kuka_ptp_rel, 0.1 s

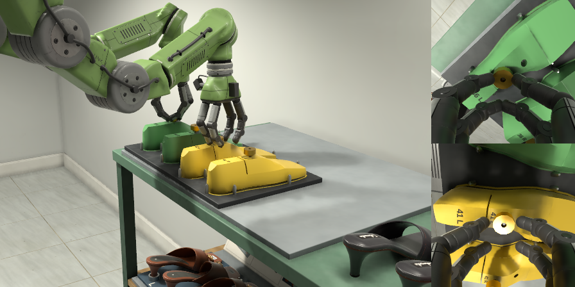R joints -16 25 15 72 114 149 123, 568 -73 104, 0 -7 -100, 98 18 -1, 33, tips 19 -24 147, 18 24 147, -18 24 147, -18 -24 147. L joints -2 9 49 49 128 141 -93, 562 168 106, -5 -5 -100, 75 -66 0, 18, tips 19 17 146, 18 -18 146, -18 -6 142, -18 4 141. Torso joints 802. Base. Camera -124 -1114 474, 52 80 -29, 84 -54 0

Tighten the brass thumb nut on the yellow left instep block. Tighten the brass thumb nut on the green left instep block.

L: GRIP(24.0)
L: SET_thumb({thumb_x 0.1, thumb_y 2.1, thumb_z 0.3})
L: SET_index({index_x 0.0, index_y -2.0, index_z 0.6})
L: SET_middle({middle_x 0.0, middle_y -2.3, middle_z 0.7})
L: SET_ring({ring_x 0.0, ring_y 1.9, ring_z 0.6})
